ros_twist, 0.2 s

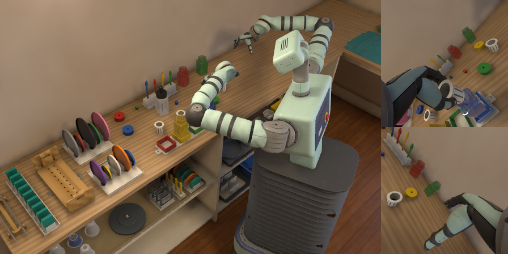R 483 -458 202, 0 1 -100, 99 -14 0, 81, tips 13 -10 103, 18 89 104, 3 90 105. L 493 -59 190, 5 -2 -100, -94 34 -5, 31, tips 13 -17 104, 20 -60 105, 5 -60 105. Base. Camera -126 1331 1361, 34 -65 -68, -89 -46 0

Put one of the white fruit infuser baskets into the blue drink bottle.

right_twist: {linear: {x: 0.000, y: 0.000, z: 0.000}, angular: {x: 0.00, y: 0.00, z: 0.00}}
right_gripper: {position: 0.081}
right_thumb: {thumb_x: 0.000, thumb_y: 0.000, thumb_z: 0.000}
right_index: {index_x: 0.000, index_y: 0.000, index_z: 0.000}
right_middle: {middle_x: 0.000, middle_y: 0.000, middle_z: 0.000}
left_twist: {linear: {x: -0.003, y: 0.004, z: -0.020}, angular: {x: 0.08, y: -0.04, z: -0.01}}
left_gripper: {position: 0.016}
left_thumb: {thumb_x: 0.000, thumb_y: 0.000, thumb_z: 0.000}
left_index: {index_x: 0.000, index_y: 0.000, index_z: 0.000}
left_middle: {middle_x: 0.000, middle_y: 0.000, middle_z: 0.000}
cmd_vel: {linear: {x: 0.000, y: 0.000}, angular: {z: 0.00}}
